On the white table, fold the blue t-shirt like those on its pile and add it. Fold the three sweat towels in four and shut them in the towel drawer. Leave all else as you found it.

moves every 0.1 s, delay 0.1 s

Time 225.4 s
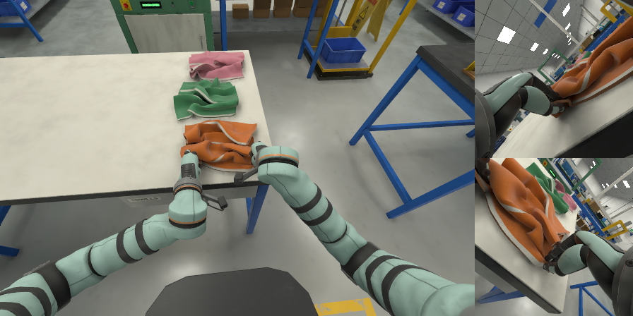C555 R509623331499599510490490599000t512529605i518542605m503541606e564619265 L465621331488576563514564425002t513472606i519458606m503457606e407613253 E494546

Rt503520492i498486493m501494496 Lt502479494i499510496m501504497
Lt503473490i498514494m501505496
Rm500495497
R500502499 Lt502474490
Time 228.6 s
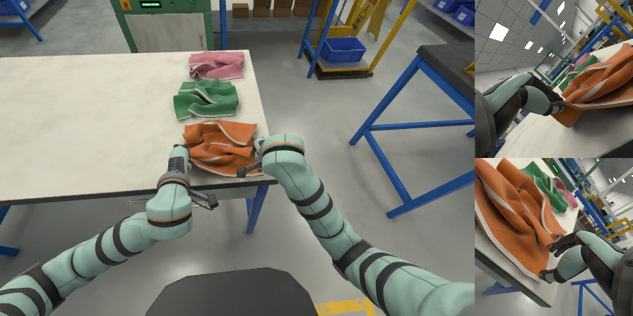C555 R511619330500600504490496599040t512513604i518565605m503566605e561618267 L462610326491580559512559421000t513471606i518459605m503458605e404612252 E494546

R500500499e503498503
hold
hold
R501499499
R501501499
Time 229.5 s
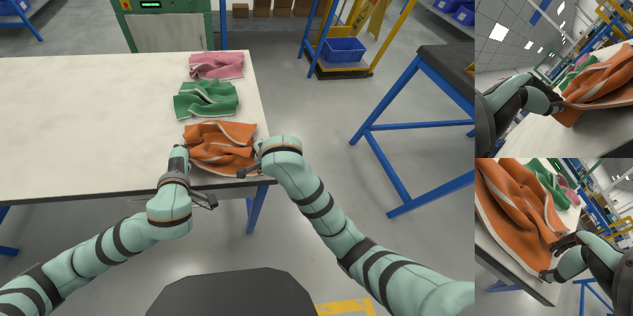C555 R511622330500600502490498600040t512513604i518565605m503566605e563618267 L462610327491580559512559421000t513471606i518459605m503458605e404612252 E494546

R500504500
R501502499
hold
Ri499500500
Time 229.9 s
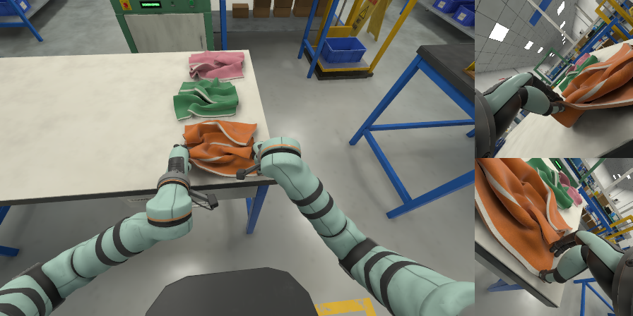C555 R511623330500600501490499600040t512513604i518565605m503566605e564618267 L462610327491580559512560421000t513471606i518459605m503458605e404612252 E494546

hold
Rt500503500i499497500m500497500
Rt500505500i500495500m500495500
hold
Rt500504500i500496500m500495500
Rt500504500i500496500m500495500
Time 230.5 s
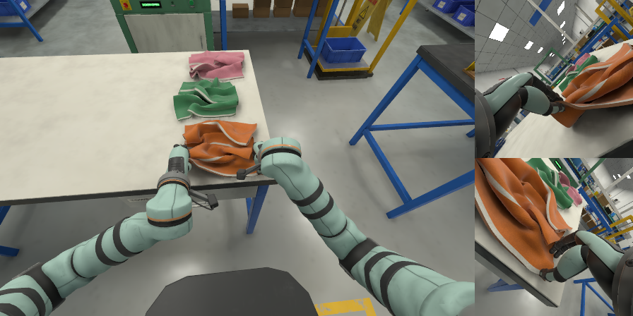C555 R511623330500600501490499600033t512516604i518562605m503562605e564618267 L462610327491580559512559421000t513471606i518459605m503458605e404612253 E494546

Ri500496500m500495500
Rt500504500i500496500m500495500
Rt500504500i500496500m500495500
Rt500504500i500496500m500495500
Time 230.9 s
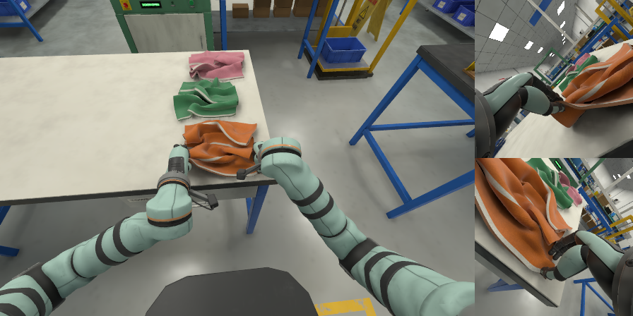C555 R511623330500600501490499600025t512519604i517558605m503556605e564618267 L462610327491580559512559421000t513471606i518459605m503458605e404612253 E494546

Rt500504500i500496500m500495500
Rt500505500i500496500m500495500
Ri500496500m500495500
Rt500505500i500496500m500495500
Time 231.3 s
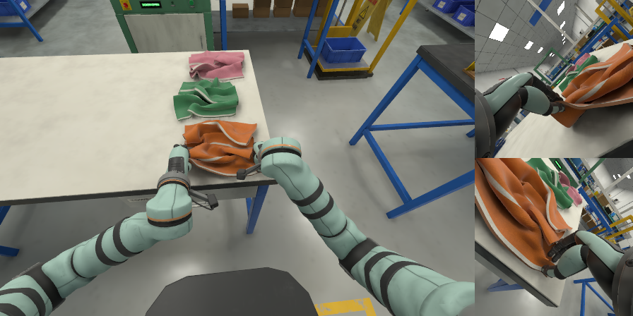C555 R511623330500600501490499600016t512523605i517553605m503551605e564618267 L462610327491580559512559421000t513471606i518459605m503458605e404612253 E494546

Rt500505500i500496500m500495500
Rt500505500i500495500m500495500
Rt500506500i500495500m500495500
Rt500507500i500494500m500494500
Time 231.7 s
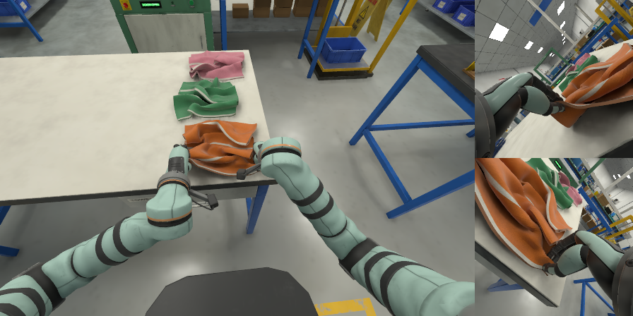C555 R511623330500600501490499600008t512527605i517549606m503546606e564618267 L462610327491580559512559421000t513471606i518459605m503458605e404612253 E494546

Rt500508499i500493499m500494499
Rt500503499i500492499m501494499
Ri500492498
Ri500493498
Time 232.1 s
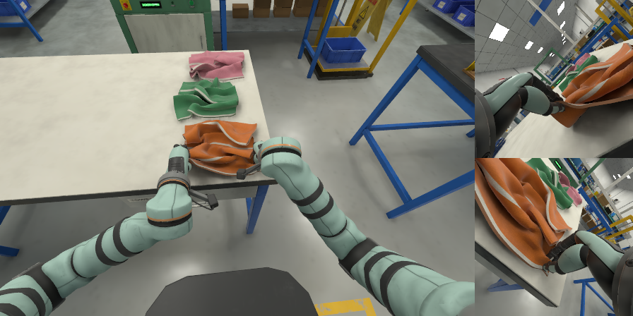C555 R511623330500600501490499600004t512527606i518545606m503542607e564618267 L462610327491580559512559421000t513471606i518459605m503458605e404612253 E494546

Rt501511497i499496498m500497498
Rt502519495i499492497m500495497
Rt503526491i498488494m501492495
Rt503526490
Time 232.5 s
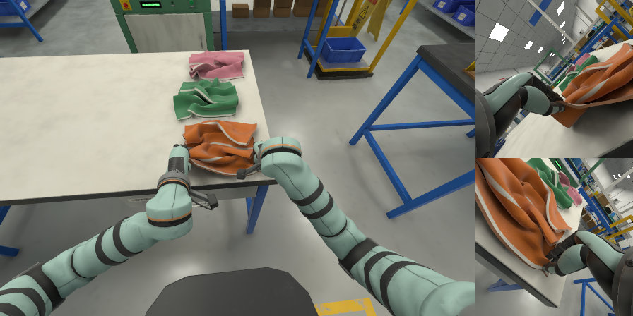C555 R511623330500600501490499600003t512527606i518543606m503541606e564618267 L462610327491580559512559421000t513471606i518459605m503458605e404612253 E494546

hold
hold
hold
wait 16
R500496499502500500500
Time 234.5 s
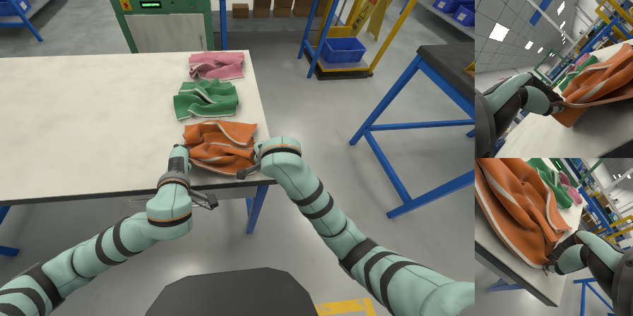C555 R511623330500600501490499600001t512528605i517542605m507542606e564618267 L462610327491580559512560421000t513471606i518459605m503458605e404612253 E494546

R501492499504500500500
R502487499506500501500
R502482498508500501500
R502480498509500501500
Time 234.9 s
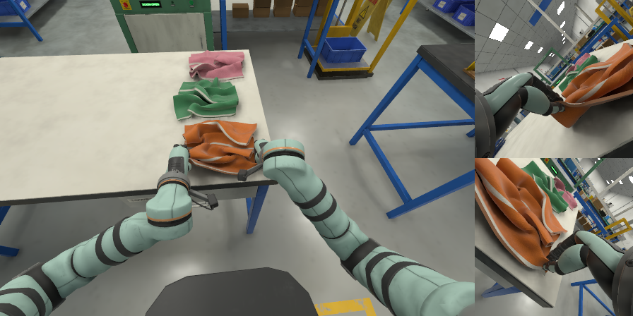C556 R512619330499600508490492599001t512528605i517542605m507542606e565618266 L462610326491580559512559421000t513471606i518459605m503458605e404612252 E494546

R502481498508500501500
R502485498506500500500e507497504
R502489499505500500500e507497504
hold
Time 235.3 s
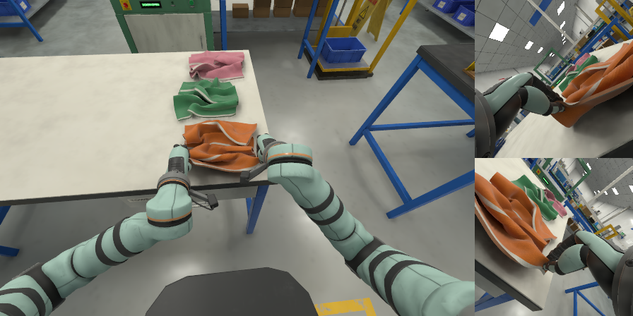C555 R512612330498598519490481598001t513528605i517542605m507542607e567617267 L462610327491580559512559421000t513471606i518459605m503458605e404612252 E494546

hold
R500498499
hold
hold
hold
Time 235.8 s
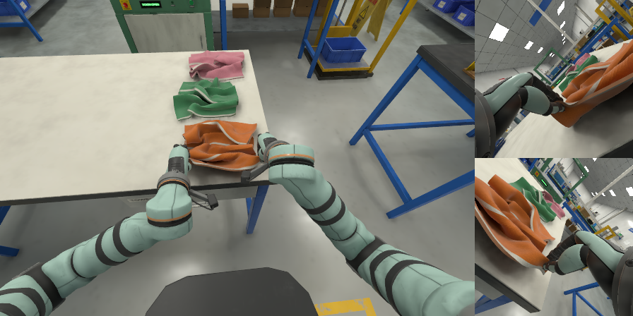C555 R512611330498598520491480597001t513528605i517542605m507542607e567617267 L462610327491580559512559421000t513471606i518459605m503458605e404612252 E494546

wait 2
Le493491511
Le483477526
L500499499499500500500e480467535
Le483463537
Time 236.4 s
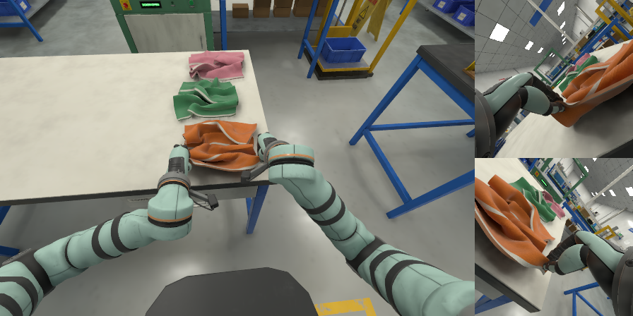C555 R512611330498598520491480597001t513528605i517542605m507542607e567617268 L462610327491580559512560421000t513471606i518459605m503458605e400608258 E494546

Le487462535
Le491461534
Le496459533
Re510494509 L500498500e499467524
